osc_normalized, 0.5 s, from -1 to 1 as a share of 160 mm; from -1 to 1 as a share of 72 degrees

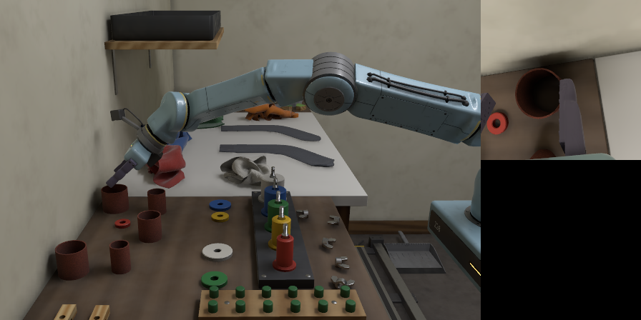R 896 -103 82, 73 3 -68, 3 -100 -1, 68. Base. Camera 635 910 444, -1 -95 -32, -100 1 0

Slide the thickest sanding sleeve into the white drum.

[0.019, -0.016, -0.016, -0.003, -0.005, -0.019, -0.89, 0.000, 0.000, 0.000]
